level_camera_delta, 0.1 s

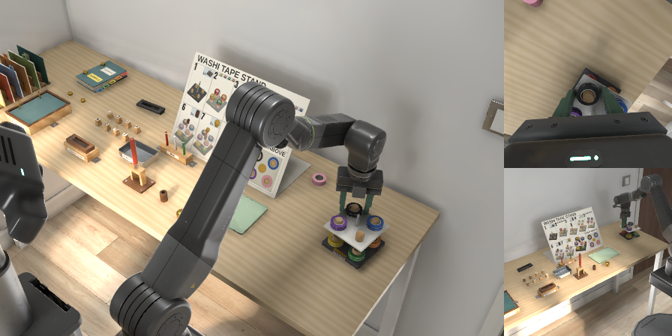R 275 1036 1032, 0 100 0, 99 0 -14, 52. Base. Camera 1126, 1 66 75, 100 -1 0

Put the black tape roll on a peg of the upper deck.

R500497500500500500500 B500500500
